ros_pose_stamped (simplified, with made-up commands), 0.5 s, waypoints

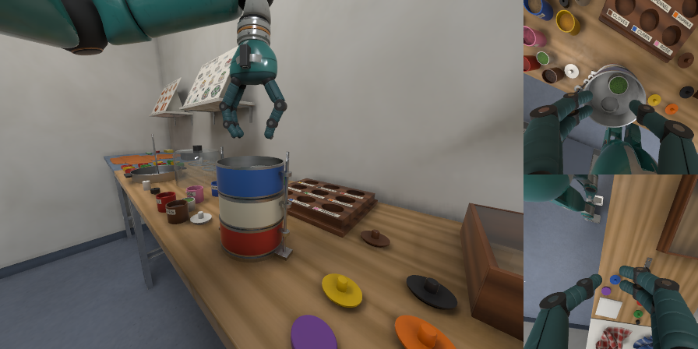R 290 -296 283, -1 0 -100, 97 24 -1, 24, tips 0 -21 145, 12 20 146, -12 20 147. L 409 337 231, -4 0 -100, 43 -90 -2, 51, tips 0 35 146, 12 -33 147, -12 -34 146. Base. Head 46 14. Camera 173 67 231, 68 70 -25, 72 -70 0
right_pose: {position: {x: 0.2896, y: -0.2959, z: 0.2827}, orientation: {x: -0.615, y: -0.789, z: 0.003, w: 0.001}}
right_gripper: {position: 0.0237}
right_thumb: {thumb_x: 0.0000, thumb_y: -0.0209, thumb_z: 0.1451}
right_index: {index_x: 0.0115, index_y: 0.0198, index_z: 0.1463}
right_middle: {middle_x: -0.0115, middle_y: 0.0199, middle_z: 0.1465}
left_pose: {position: {x: 0.4090, y: 0.3367, z: 0.2306}, orientation: {x: -0.976, y: -0.218, z: 0.017, w: 0.006}}
left_gripper: {position: 0.0511}
left_thumb: {thumb_x: 0.0000, thumb_y: 0.0349, thumb_z: 0.1455}
left_index: {index_x: 0.0115, index_y: -0.0330, index_z: 0.1465}
left_middle: {middle_x: -0.0115, middle_y: -0.0335, middle_z: 0.1462}
base: {forward: 0.0000, left: 0.0000, turn_left: 0.000}
head: {pan: 0.800, tilt: 0.249}

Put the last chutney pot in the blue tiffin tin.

right_gripper: {position: 0.0242}
right_thumb: {thumb_x: 0.0000, thumb_y: -0.0206, thumb_z: 0.1450}
right_index: {index_x: 0.0115, index_y: 0.0207, index_z: 0.1467}
right_middle: {middle_x: -0.0115, middle_y: 0.0202, middle_z: 0.1466}
left_pose: {position: {x: 0.3990, y: 0.3858, z: 0.2286}, orientation: {x: -0.875, y: -0.481, z: 0.044, w: 0.026}}
left_gripper: {position: 0.0517}
left_thumb: {thumb_x: 0.0000, thumb_y: 0.0353, thumb_z: 0.1456}
left_index: {index_x: 0.0115, index_y: -0.0334, index_z: 0.1465}
left_middle: {middle_x: -0.0115, middle_y: -0.0340, middle_z: 0.1462}
head: {pan: 0.799, tilt: 0.249}
